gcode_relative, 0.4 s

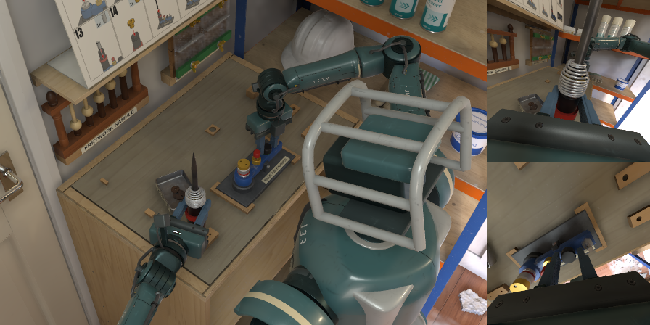R 427 -275 969, -1 0 -100, -29 -96 0, 33. L 386 44 1088, 32 -94 -9, -95 -32 0, 35. Base. Camera -122 599 2101, 38 -53 -76, -79 -61 4

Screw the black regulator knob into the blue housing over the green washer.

T1 G91 G1 X-0.5 Y0.3 Z0.0 A0.5 B-0.2 C48.3 S32.5
T2 G91 G1 X0.0 Y0.0 Z0.0 A0.0 B0.0 C0.0 S25.7
